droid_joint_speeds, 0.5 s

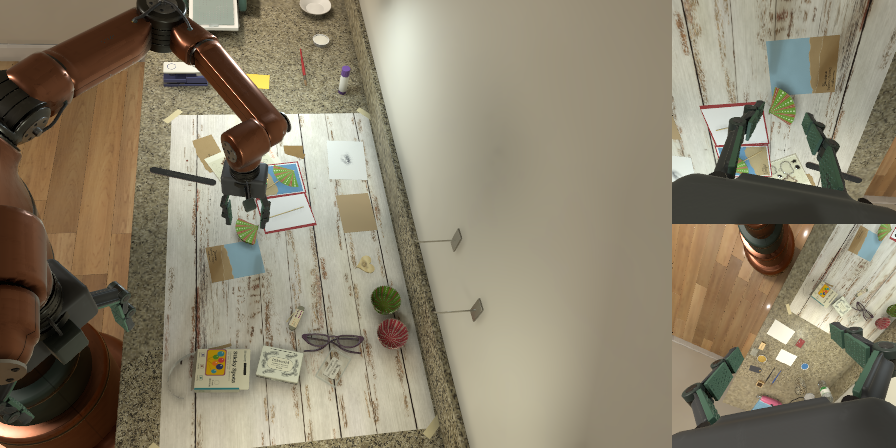R joints 126 39 -93 67 -52 98 -126, 509 19 487, 0 0 -100, 0 100 0, 138. L joints -25 85 14 109 -97 81 -45, 318 526 72, 0 0 -100, -83 -56 0, 68. Torso joints 499. Camera 846 -28 1197, -26 50 -82, 79 60 12

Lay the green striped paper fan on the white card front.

[0.00, 0.00, 0.00, 0.00, 0.00, 0.00, 0.00, 0.00, 0.13, -0.12, -0.26, -0.05, -0.16, -0.09, 0.00, 0.50, 0.000]
